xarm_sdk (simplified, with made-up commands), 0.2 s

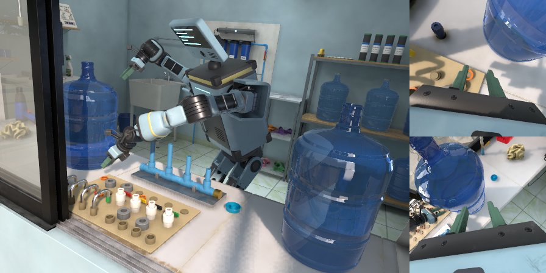R 507 -240 423, 67 0 -74, -1 -100 0, 44. L 640 83 77, 44 -46 -77, -72 -69 1, 41. Base. Camera 838 1327 608, -46 -84 -29, -89 45 10
right.set_servo_cartesian([506.9, -239.9, 423.3, -179.8, -42.4, -0.6])
right.set_gripper_position(339)
left.set_servo_cartesian([639.8, 83.4, 77.0, 179.4, -39.4, -45.6])
left.set_gripper_position(316)
base.move(0.0, 0.0, 0.0)

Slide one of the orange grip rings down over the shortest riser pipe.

right.set_servo_cartesian([506.9, -239.8, 423.3, -179.8, -42.4, -0.6])
left.set_servo_cartesian([639.8, 83.7, 74.4, 179.3, -39.5, -45.6])
base.move(-0.1, -0.1, 0.0)
